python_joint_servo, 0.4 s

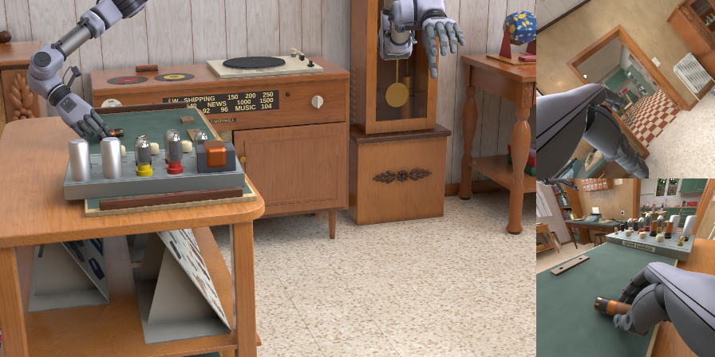R joints -8 57 47 117 -85 -72, 217 -564 32, -30 51 -81, 86 51 0, 21, tips 15 25 125, 22 61 125, 5 62 126, -11 40 66, -27 38 59. L joints -17 3 135 0 -44 0, 455 282 250, 59 4 -80, -80 5 -59, 96, tips 15 12 123, 26 -105 124, 5 -106 125, -16 -106 122, -40 -102 103. Torso joints 609. Base. Camera 2304 -29 573, -95 -4 -31, -4 100 -2
right.servo_j([-0.135, 0.999, 0.828, 2.037, -1.485, -1.254])
right.gripper.move(0.021)
right.move_thumb(0.015, 0.025, 0.125)
right.move_index(0.022, 0.061, 0.125)
right.move_middle(0.005, 0.062, 0.126)
right.move_ring(-0.011, 0.040, 0.066)
right.move_little(-0.027, 0.038, 0.059)
left.servo_j([-0.300, 0.060, 2.358, -0.002, -0.776, -0.002])
left.gripper.move(0.096)
left.move_thumb(0.015, 0.012, 0.123)
left.move_index(0.026, -0.105, 0.124)
left.move_middle(0.005, -0.106, 0.125)
left.move_ring(-0.016, -0.106, 0.122)
left.move_little(-0.040, -0.102, 0.103)
torso.move(0.609)
base.move(0.000, 0.000, 0.000)

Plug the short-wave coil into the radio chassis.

right.servo_j([-0.230, 1.063, 0.929, 2.132, -1.439, -1.217])
right.gripper.move(0.001)
right.move_thumb(0.019, 0.065, 0.107)
right.move_index(0.020, 0.041, 0.117)
right.move_middle(0.005, 0.044, 0.116)
right.move_ring(-0.011, 0.040, 0.063)
right.move_little(-0.027, 0.038, 0.057)
left.servo_j([-0.299, 0.057, 2.359, -0.001, -0.778, -0.005])
